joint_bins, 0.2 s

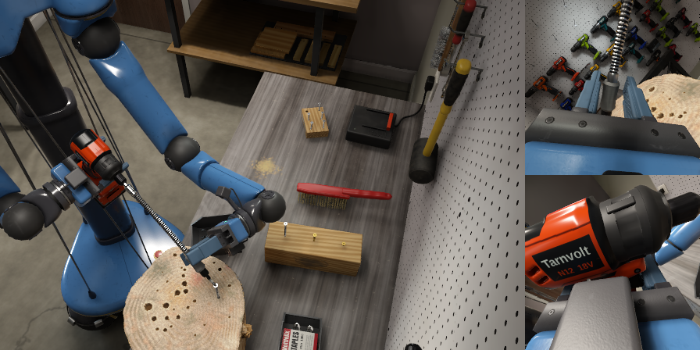R joints -22 30 110 92 -92 -8, 401 155 421, -42 91 0, 76 35 -54, 65. L joints 24 39 68 99 -96 53, 663 235 325, 26 -96 12, -53 -25 -81, 36. Torso joints 738. Base. Camera 1134 203 1214, -55 24 -80, 42 91 -2

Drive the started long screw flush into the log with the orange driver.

128 128 128 128 128 128 172 128 128 127 128 128 128 0 128 128 128 128
